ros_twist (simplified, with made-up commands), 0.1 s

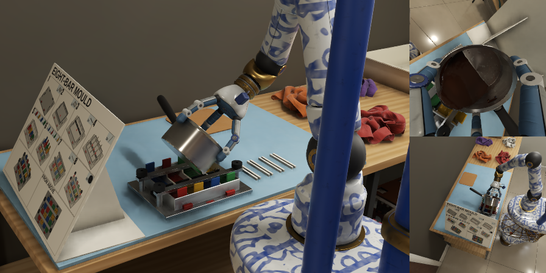R 388 93 153, 2 79 -61, 90 25 36, 127, tips 0 -72 147, 64 32 149, -62 31 148. Base. Camera -595 789 701, 74 -53 -41, -57 -82 4

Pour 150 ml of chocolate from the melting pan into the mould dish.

twist: {linear: {x: 0.002, y: -0.009, z: 0.004}, angular: {x: 0.00, y: 0.00, z: 0.00}}
gripper: {position: 0.112}
thumb: {thumb_x: 0.000, thumb_y: 0.000, thumb_z: 0.000}
index: {index_x: 0.000, index_y: 0.000, index_z: 0.000}
middle: {middle_x: 0.000, middle_y: 0.000, middle_z: 0.000}
cmd_vel: {linear: {x: 0.000, y: 0.000}, angular: {z: 0.00}}
